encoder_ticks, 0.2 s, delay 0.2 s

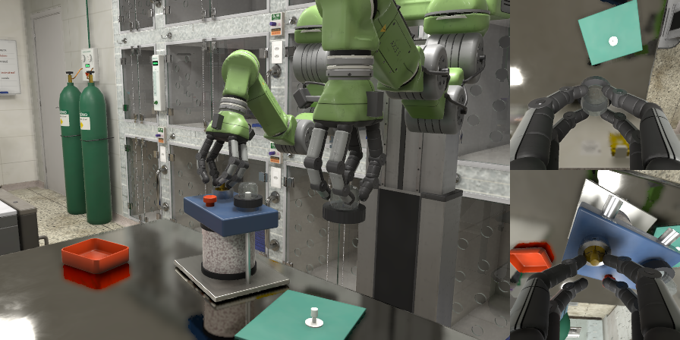R joints -13 -16 81 66 122 145 32, 533 -96 1101, 33 7 -94, -22 98 0, 21, tips 18 -19 146, 18 18 146, -18 18 146, -18 -18 146. L joints 12 50 53 11 117 151 104, 647 322 1167, 0 0 -100, -100 2 0, 16, tips 19 16 145, 18 -17 145, -18 -16 145, -18 16 145. Torso joints 776. Base. Camera 1164 696 1315, -67 -72 -19, -73 68 0
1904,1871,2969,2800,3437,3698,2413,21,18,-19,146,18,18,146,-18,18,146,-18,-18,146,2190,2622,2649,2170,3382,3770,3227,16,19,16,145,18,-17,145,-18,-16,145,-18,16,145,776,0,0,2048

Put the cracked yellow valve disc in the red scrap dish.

1904,1871,2964,2805,3441,3694,2416,8,18,-12,146,18,11,146,-18,11,146,-18,-11,146,2190,2622,2650,2169,3382,3770,3227,1,19,9,142,19,-5,141,-17,-7,142,-17,5,141,777,0,0,2048
